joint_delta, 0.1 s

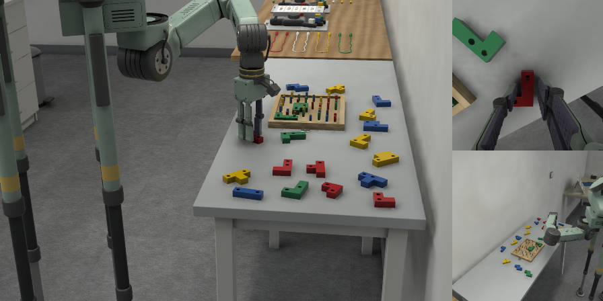R joints -47 105 81 144 74 83 -40, 476 -128 27, -1 0 -100, -83 -55 0, 35. Torso joints 571. Base. Camera 44 -1704 662, 21 90 -39, 97 -23 -2

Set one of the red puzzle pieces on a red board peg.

R500500500500500500500479 B500500500
